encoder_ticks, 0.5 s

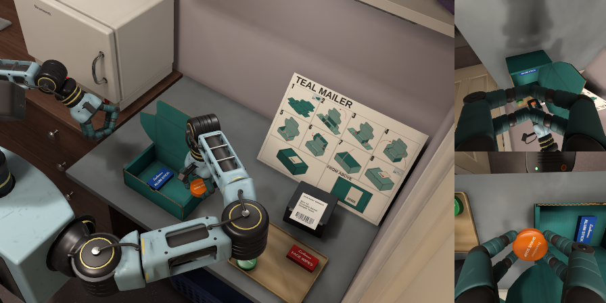R joints 96 46 -98 102 -87 86 147, 476 -178 113, 0 -1 -100, 1 100 -1, 37, tips 19 -26 130, 19 27 131, -19 27 131, -19 -27 130. L joints 83 68 -83 127 -88 53 52, 443 104 168, 28 -58 -77, 94 0 34, 0, tips 19 6 108, 19 -7 109, -19 -7 109, -19 6 108. Torso joints 700. Base. Camera -191 -603 1139, 59 32 -74, 55 -83 9
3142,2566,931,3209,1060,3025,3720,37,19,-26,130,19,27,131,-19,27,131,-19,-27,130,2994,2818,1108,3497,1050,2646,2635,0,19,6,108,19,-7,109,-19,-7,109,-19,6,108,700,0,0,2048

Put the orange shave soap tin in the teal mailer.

3077,2379,908,3088,1024,2958,3790,22,19,-16,127,19,8,125,-19,8,125,-19,-8,125,2995,2818,1108,3499,1050,2648,2636,0,19,5,108,19,-5,108,-19,-5,108,-19,4,108,699,0,0,2048
